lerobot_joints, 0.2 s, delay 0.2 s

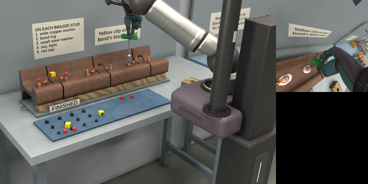R joints -39 59 -72 75 41 49 25, 685 -51 1050, -1 1 -100, 67 -74 -2, 14, tips 15 33 124, 23 62 125, 6 62 125, -10 43 56, -22 42 51. Torso joints 707. Base. Camera -712 1003 1539, 71 -57 -41, -61 -79 4
{"j1.pos": -38.7, "j2.pos": 59.0, "j3.pos": -72.1, "j4.pos": 74.9, "j5.pos": 40.5, "j6.pos": 49.4, "j7.pos": 25.1, "grip.pos": 14, "thumb_x.pos": 14.6, "thumb_y.pos": 33.1, "thumb_z.pos": 123.7, "index_x.pos": 23.3, "index_y.pos": 61.8, "index_z.pos": 125.0, "middle_x.pos": 5.8, "middle_y.pos": 62.3, "middle_z.pos": 124.7, "ring_x.pos": -9.9, "ring_y.pos": 42.7, "ring_z.pos": 55.8, "little_x.pos": -21.8, "little_y.pos": 41.7, "little_z.pos": 51.1, "t1.pos": 706.5, "forward.pos": 0.0, "left.pos": 0.0, "turn_left.pos": 0.0}

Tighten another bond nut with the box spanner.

{"j1.pos": -15.5, "j2.pos": 40.1, "j3.pos": -37.1, "j4.pos": 80.0, "j5.pos": 51.9, "j6.pos": 38.5, "j7.pos": -45.3, "grip.pos": 0, "thumb_x.pos": 18.6, "thumb_y.pos": 63.2, "thumb_z.pos": 110.7, "index_x.pos": 21.5, "index_y.pos": 46.5, "index_z.pos": 118.9, "middle_x.pos": 5.0, "middle_y.pos": 47.8, "middle_z.pos": 117.9, "ring_x.pos": -10.1, "ring_y.pos": 42.6, "ring_z.pos": 55.8, "little_x.pos": -21.1, "little_y.pos": 40.9, "little_z.pos": 51.7, "t1.pos": 707.1, "forward.pos": -0.2, "left.pos": -0.1, "turn_left.pos": 0.0}
